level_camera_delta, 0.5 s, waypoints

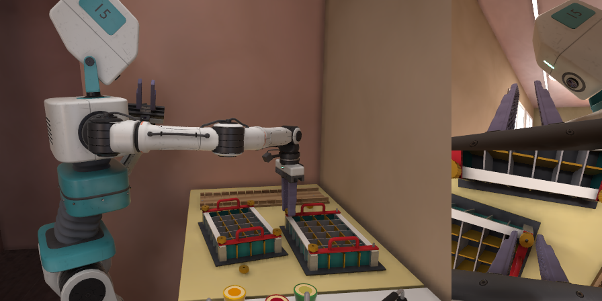R 204 451 1106, 0 100 0, -25 0 97, 35. L -261 17 1146, 21 -74 -63, -98 -14 -16, 30. Base. Camera 1347, -1 21 98, 100 3 0

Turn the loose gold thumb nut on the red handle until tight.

R501500500500466500482 L500501500501500499500 B500500500
